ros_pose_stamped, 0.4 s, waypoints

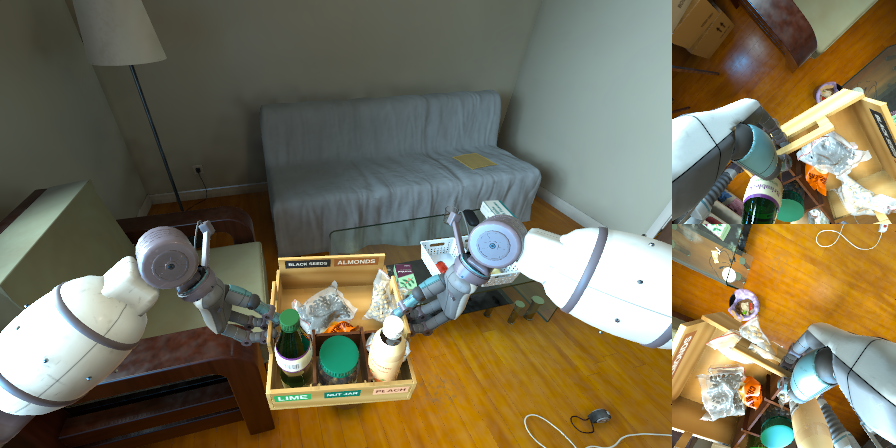R 574 -65 1003, -21 86 -48, 9 -47 -88, 4, tips 21 52 151, 30 75 154, 5 78 154. L 518 197 1007, 19 -86 -47, 11 -46 88, 6, tips 22 -49 152, 30 -74 153, 6 -76 154. Base. Head 8 36. Camera 146 13 1541, 80 11 -59, 14 -99 0
right_pose: {position: {x: 0.5737, y: -0.0645, z: 1.0034}, orientation: {x: -0.854, y: -0.092, z: 0.066, w: 0.508}}
right_gripper: {position: 0.0037}
right_thumb: {thumb_x: 0.0206, thumb_y: 0.0524, thumb_z: 0.1511}
right_index: {index_x: 0.0299, index_y: 0.0750, index_z: 0.1541}
right_middle: {middle_x: 0.0053, middle_y: 0.0780, middle_z: 0.1539}
left_pose: {position: {x: 0.5182, y: 0.1971, z: 1.0065}, orientation: {x: 0.853, y: 0.095, z: 0.053, w: 0.510}}
left_gripper: {position: 0.0056}
left_thumb: {thumb_x: 0.0218, thumb_y: -0.0488, thumb_z: 0.1521}
left_index: {index_x: 0.0304, index_y: -0.0736, index_z: 0.1533}
left_middle: {middle_x: 0.0058, middle_y: -0.0760, middle_z: 0.1537}
base: {forward: 0.0000, left: 0.0000, turn_left: 0.000}
head: {pan: 0.141, tilt: 0.627}

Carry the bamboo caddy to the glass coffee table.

right_pose: {position: {x: 0.5748, y: -0.0692, z: 1.0092}, orientation: {x: -0.853, y: -0.088, z: 0.068, w: 0.510}}
right_gripper: {position: 0.0000}
right_thumb: {thumb_x: 0.0269, thumb_y: 0.0784, thumb_z: 0.1391}
right_index: {index_x: 0.0293, index_y: 0.0560, index_z: 0.1469}
right_middle: {middle_x: 0.0055, middle_y: 0.0649, middle_z: 0.1488}
left_pose: {position: {x: 0.5173, y: 0.2004, z: 1.0121}, orientation: {x: 0.851, y: 0.096, z: 0.057, w: 0.514}}
left_gripper: {position: 0.0003}
left_thumb: {thumb_x: 0.0251, thumb_y: -0.0736, thumb_z: 0.1413}
left_index: {index_x: 0.0294, index_y: -0.0527, index_z: 0.1441}
left_middle: {middle_x: 0.0061, middle_y: -0.0628, middle_z: 0.1475}
